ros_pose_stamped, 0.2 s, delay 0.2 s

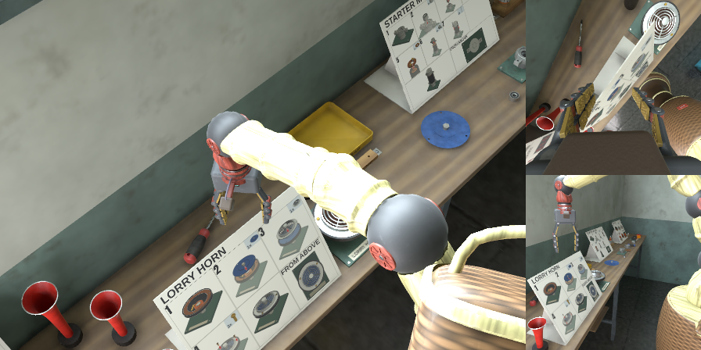R 637 258 326, 0 -1 -100, -49 -87 0, 78. Base. Camera -125 397 1552, 56 -14 -82, -34 -94 -7
pose: {position: {x: 0.6369, y: 0.2583, z: 0.3263}, orientation: {x: 0.968, y: -0.252, z: 0.002, w: 0.003}}
gripper: {position: 0.0781}
base: {forward: 0.0000, left: 0.0000, turn_left: 0.000}

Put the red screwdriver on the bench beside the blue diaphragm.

pose: {position: {x: 0.6769, y: 0.3124, z: 0.3270}, orientation: {x: 0.926, y: -0.378, z: 0.001, w: 0.001}}
gripper: {position: 0.0544}
